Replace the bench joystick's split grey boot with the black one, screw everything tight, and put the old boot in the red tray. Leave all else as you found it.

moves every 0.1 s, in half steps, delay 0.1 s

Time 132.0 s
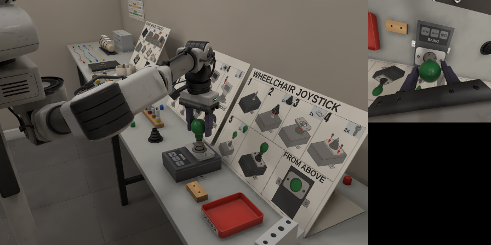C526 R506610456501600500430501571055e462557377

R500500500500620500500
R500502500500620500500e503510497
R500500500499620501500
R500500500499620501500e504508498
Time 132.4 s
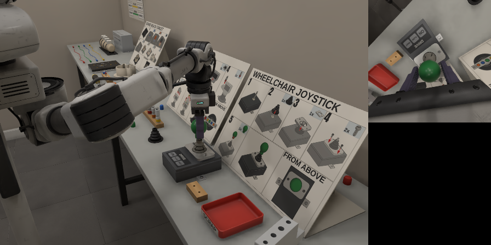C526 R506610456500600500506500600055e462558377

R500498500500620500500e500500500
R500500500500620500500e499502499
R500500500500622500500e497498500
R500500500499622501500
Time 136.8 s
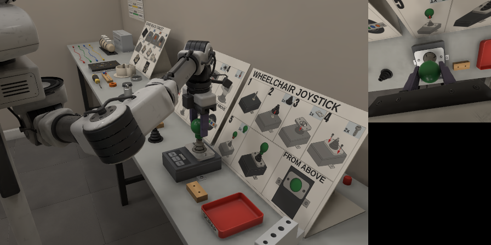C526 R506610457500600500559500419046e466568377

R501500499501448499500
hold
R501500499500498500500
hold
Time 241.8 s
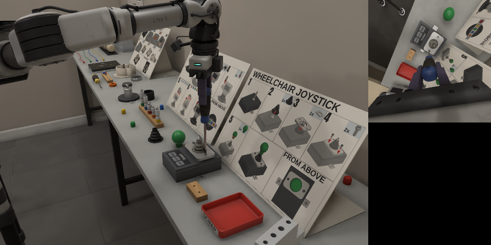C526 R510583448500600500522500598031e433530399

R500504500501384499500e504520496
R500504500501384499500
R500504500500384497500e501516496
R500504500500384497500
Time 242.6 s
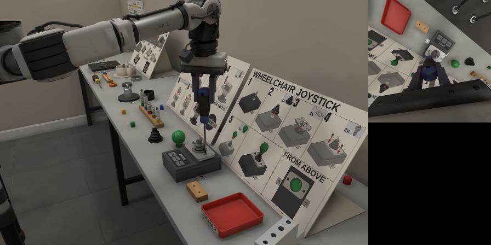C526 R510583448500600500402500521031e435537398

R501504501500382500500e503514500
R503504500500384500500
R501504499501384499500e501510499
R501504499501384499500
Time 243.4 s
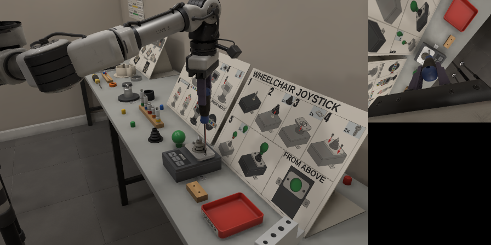C526 R510583447500600499470499405031e436541398

hold
R500490500
R500470500
R500440500500498500500e496452510
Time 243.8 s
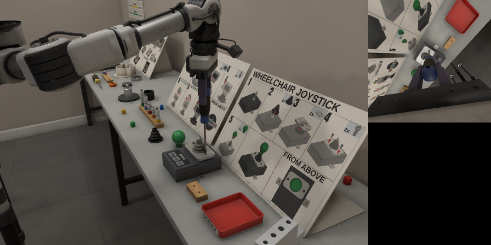C526 R510582448500600499472499404031e436541398

R493422505500502500500e489430512
R461430519500520500500e477438498
R425458535500542500500e464458480
R399486546500556500500e453472468
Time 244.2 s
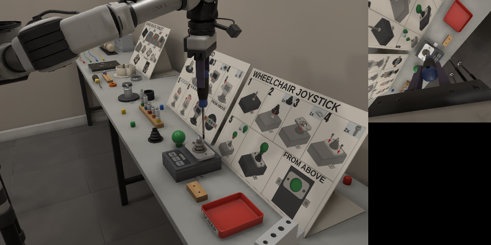C526 R507570449500600500468500405031e434530399

R386502551501562501500e452476470
R381514554500566503500e458486472
R384522554500568503500e465492476
R396544549500562503500e472498480
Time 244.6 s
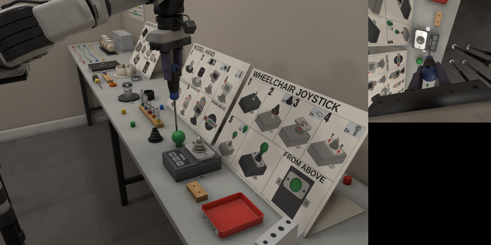C526 R486569458501600500433500426031e425525393

R411568541501552501500e478506483
R440590527501532501500e491522486
R468600514e502536489
R487588505e508540491
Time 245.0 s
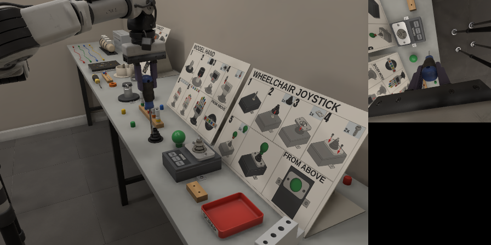C526 R468581467501600500411500454031e420526390

R494568503e508528497
R499542501500500500500
R500528500
R501518499
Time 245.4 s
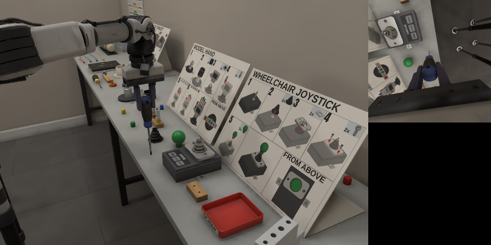C526 R467595467500600500411500455031e422532389

R500516500
hold
R500510500
hold
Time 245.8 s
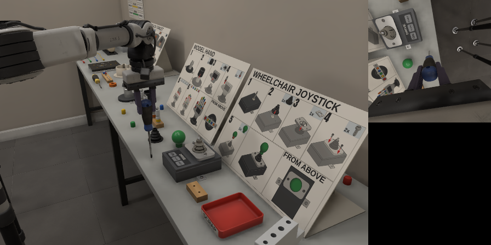C526 R467597467500600500411500455031e422534389

hold
R494510513
R486514530
R471520555
R464530572e544506532
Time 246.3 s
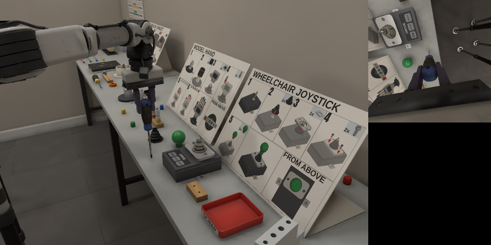C526 R466597470501600499411501455031e424533390

R459542581e553506543
R459552581
R461562575
R464568572502500504490
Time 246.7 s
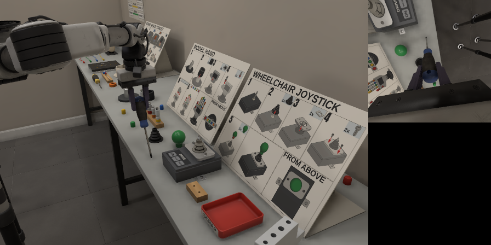C526 R458602485501600499411501455031e434533398

R466570567503500503490
R469572564503500503490e551536554
R474576552503500500490e542540546
R479578543503500500490e536544544
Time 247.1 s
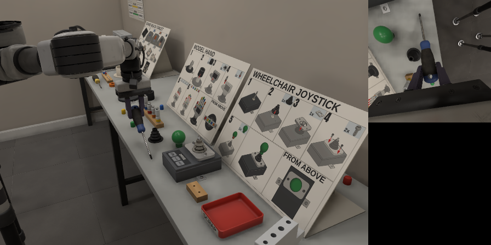C526 R451616498500600499411499455031e445539410

R485568532504500501490e524544527
R490554520506500503490e514534518
R494544513504500501490e507530504
R496540510e506528508
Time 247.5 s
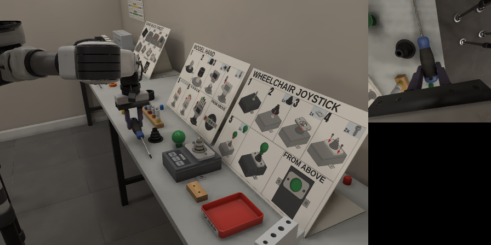C526 R448629505500600498411500455032e452546418

R496536507
R497528506
R497518503
R500508503
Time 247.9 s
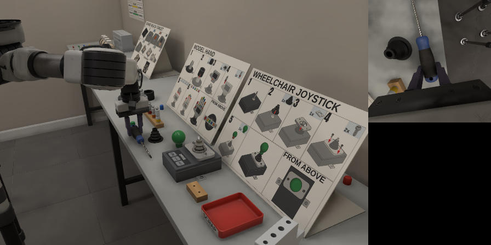C526 R447636506501600498411500455031e453550421

hold
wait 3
R499504501504500501517
hold
hold
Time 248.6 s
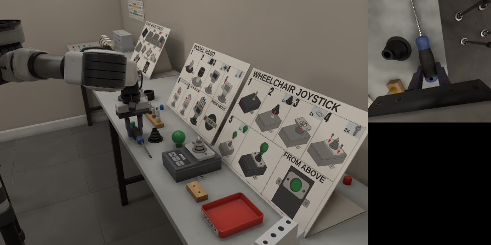C526 R447637506501600499411500455031e453551421

hold
R501498501501500501500
hold
R500500500
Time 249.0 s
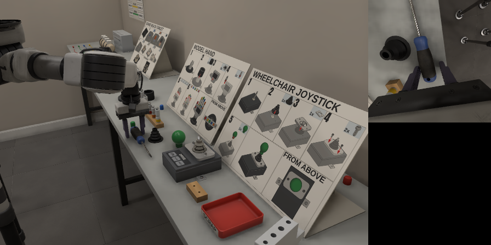C526 R447637506500600500411500455048e453552420

hold
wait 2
R500482500
R500460500
R503428497
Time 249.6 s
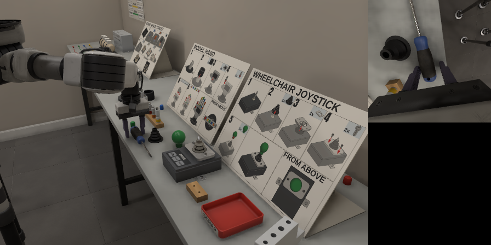C526 R447636506500600500411500455048e453551420

R510406492500500500528e484444482
R530394476e472438469
R553400454e458448448
R579426431e450468436
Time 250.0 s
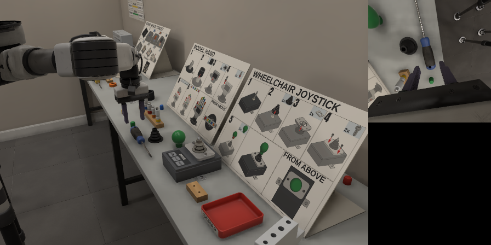C526 R449619505500600500411500455052e449541416

R597458418e452486440
R606478410e456498447
R608486409e462502455
R606488407e470506465
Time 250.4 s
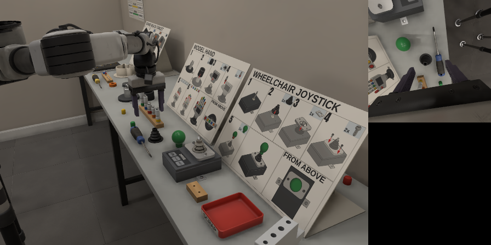C526 R467608489499600500411500455076e440537404

R606488407e479506476
R608488409e487504485
R606488410e492508490
R597492418500502497500e500512497
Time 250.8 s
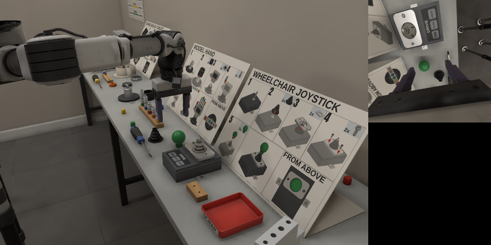C526 R489606471499600500411499455076e436538398

R582498431e506512503
R553514456e507512504
R527524479e506514503
R508522494e503506503
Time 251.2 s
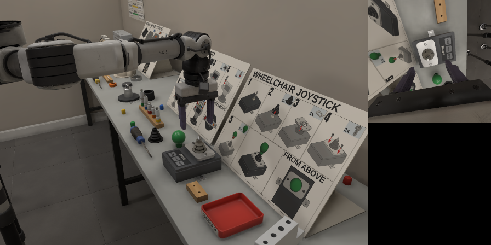C526 R505606457499600500410500456076e436541398

Re500502500
hold
hold
hold
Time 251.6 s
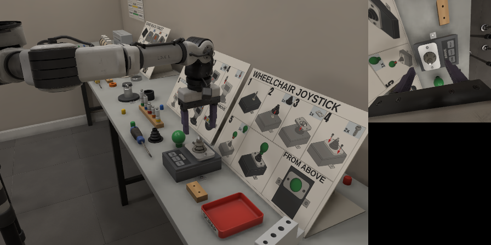C526 R506608456500600500410500456076e436542398

hold
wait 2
R500514500
R500532500
R499554501
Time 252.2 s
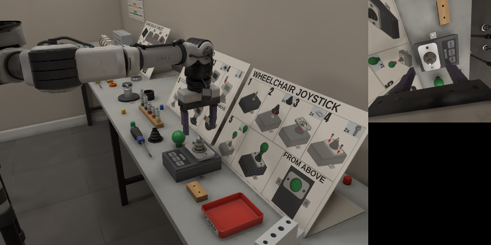C526 R506610456500600500410500456076e436542398

R499566501e504530501
R499564501e504526501
R500550500
R501534501
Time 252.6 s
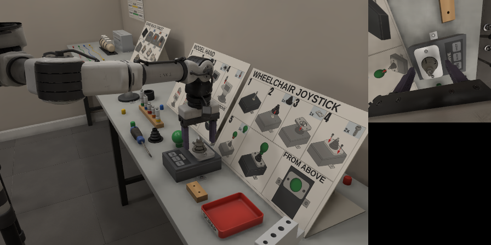C526 R506622457500600500410500456076e437548398

R500530500
hold
R500506500
hold
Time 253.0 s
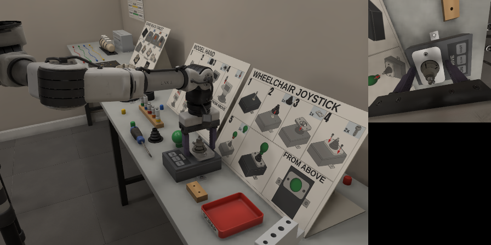C526 R506627457500600500410500456076e438551399

R500500500500500500460
R500500500500500500460
R500498500500500500460
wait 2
R500500500500500500460
R500500500500500500490
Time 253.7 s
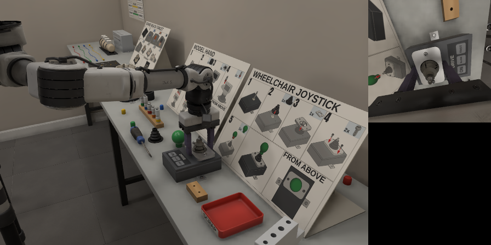C526 R506627457500600500410500456061e438551399

R500500500500500500490
R500500500500500500490
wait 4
R500498500
R500494500
R499490499
R496490499
R496494499
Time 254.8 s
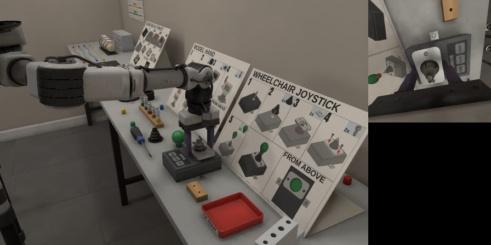C526 R506625456500600500410500456061e438551398

R499496499
hold
hold
hold
R501484501
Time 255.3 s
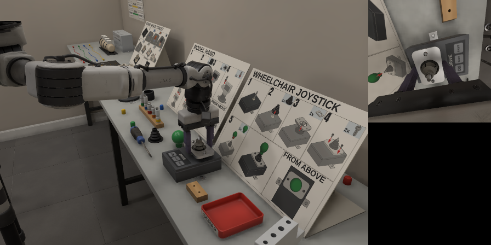C526 R505625456500600500410500456061e437551398

R503462503
R503428503e499464501
R505412494e494454500
R525440463e491468498
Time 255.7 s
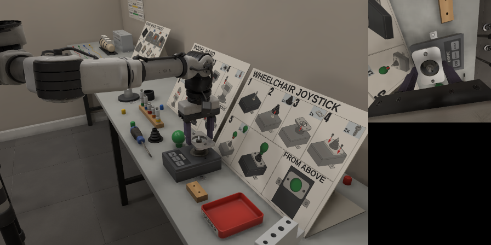C526 R506615457500600500410500456061e437547398

R549488428e499502499
R565530405501500501500e501524499
R567554399e512538505
R561578409e513548509
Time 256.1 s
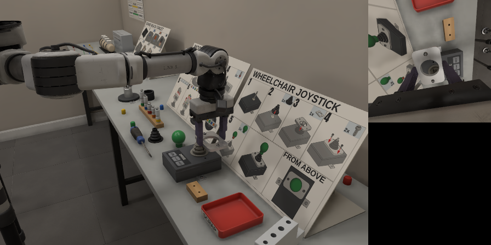C526 R515614442499600501410499456061e437545398

R550590427e516554512
R532592456e510552512
R516580477e508542510
R505556494
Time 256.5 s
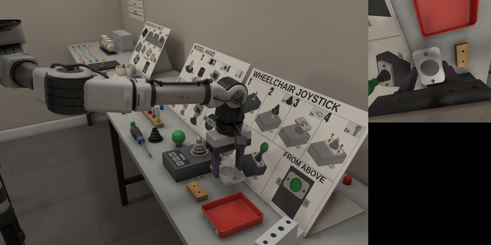C526 R524631430499600501410499456061e440555401

R501534499
R501518501
R500516500
hold
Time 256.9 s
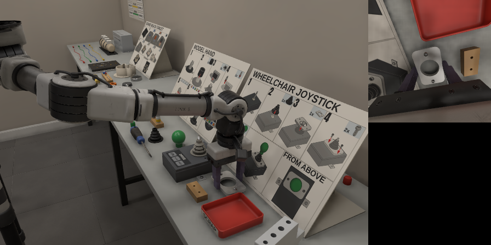C526 R524638429499600500410500456061e440560402

hold
hold
R500500500
R500502500
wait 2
R500502500500500500513
hold
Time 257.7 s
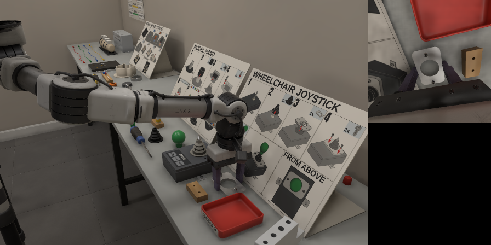C526 R525639429499600500410500455061e440561402

hold
hold
hold
hold
hold
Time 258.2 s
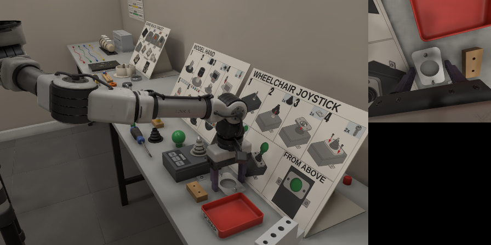C526 R524639429499600500410499456074e440561402

hold
R500484500
R499466501
R496440504
R488424516500500500497
R474416541
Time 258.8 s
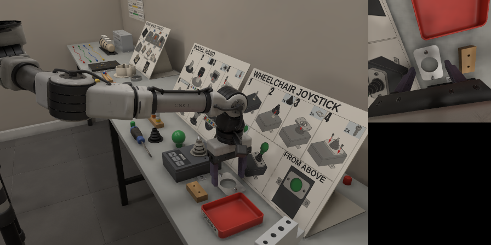C526 R524633430499600500410500456074e440558401

R455422567e485446487
R442434585e484446488
R436446591501500501497e493456496
R438460589e497472500
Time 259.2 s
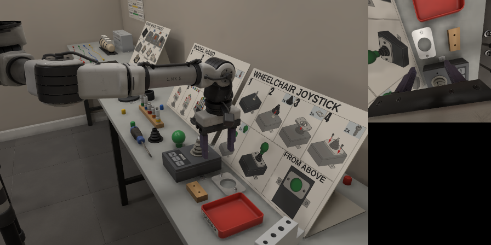C526 R517617441500600500410500456071e437548398

R447476579500500503497e503482506
R464508551e504500504
R484534523500500500497e506516503
R496542504e503522500
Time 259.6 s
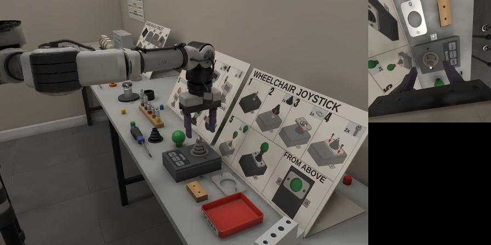C526 R506612456500600500410500456066e437544398

R500532500501500501497e501512501
Re501504501
R501504499500500500497
hold
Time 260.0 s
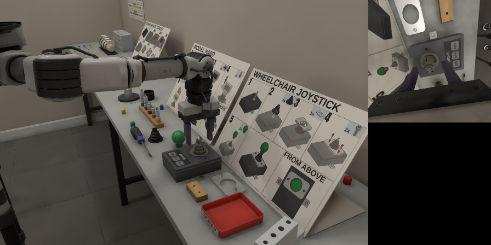C526 R506619457499600500410499456060e437547398

R500502500500500500497
hold
R500500500500500500497
hold
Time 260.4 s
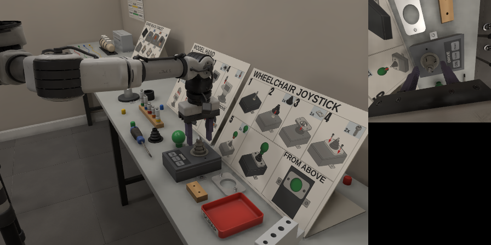C526 R506619456500600500410500456054e437547398

R500500500500500500497
hold
R500500500500500500497
hold
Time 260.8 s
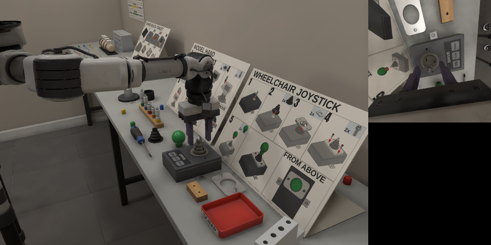C526 R506618456500600500410500456048e437547398

R500500500500500500497
hold
R500500500500500500497
hold
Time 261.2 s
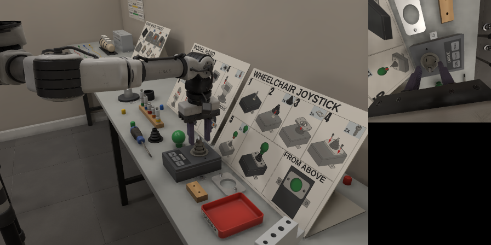C526 R506618456500600500410500456042e437547398

R500500500500500500497
hold
R500500500500500500497
hold
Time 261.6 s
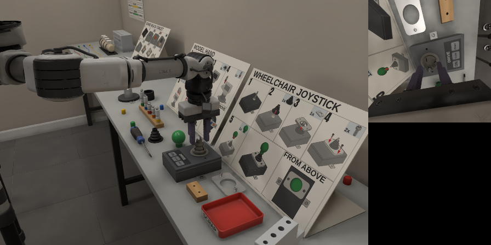C526 R506618456500600500410500456036e437547398

R500500500500500500497
hold
R500500500500500500497
hold
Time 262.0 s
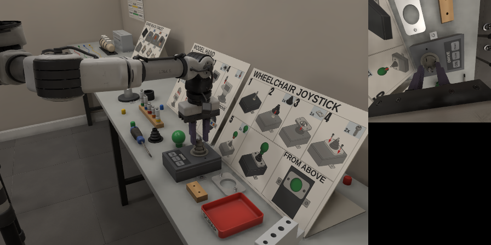C526 R506618456500600500410500456030e437547398

R500500500500500500497
hold
R500500500500500500497
hold
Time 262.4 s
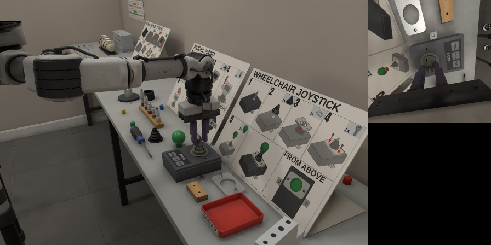C526 R506618456500600500410500456024e437547398

R500500500500500500497
hold
R500500500500500500497
hold
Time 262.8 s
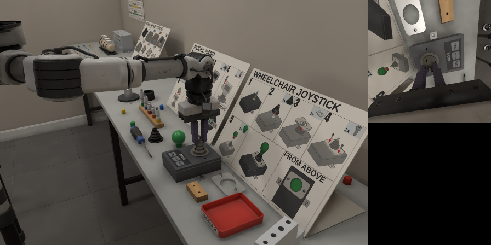C526 R506618456500600500410500456018e437547398

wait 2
R500482500
R500462500
R500430500
R501412493
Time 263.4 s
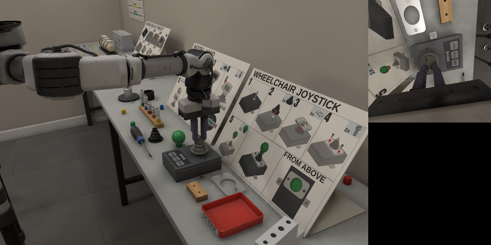C526 R506615456500600500410500456017e437545398

R513422455e485464492
R528450412e477474484
R538480381e476496478
R541498372e481512480
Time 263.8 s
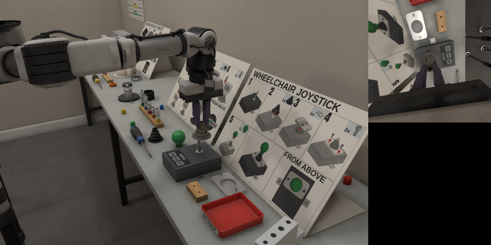C526 R508601448500600500410500456017e434539397

R542504371e487514485
R542506368e491510492
R543504366e499514499
R542508371500500497500e507514504
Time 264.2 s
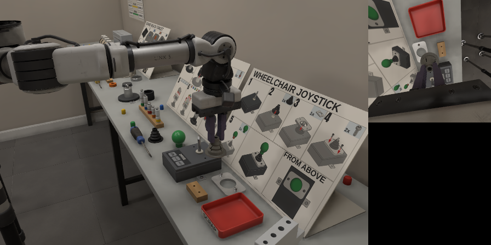C526 R517601422499600501410499456017e431541394

R536522389
R529536415
R518542451
R508538480
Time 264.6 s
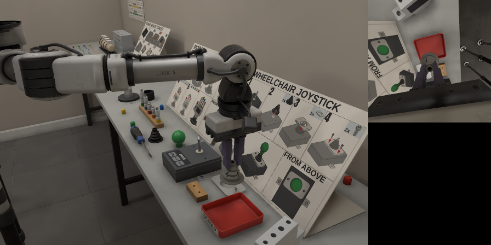C526 R524605400500600501410500456017e434545395

R503524497
hold
hold
hold
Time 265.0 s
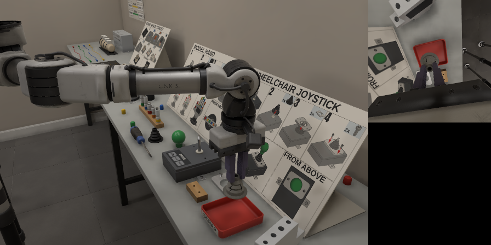C526 R525610397500600501410500456017e434549395

hold
R500512500
R500528500
R500550500e500518500
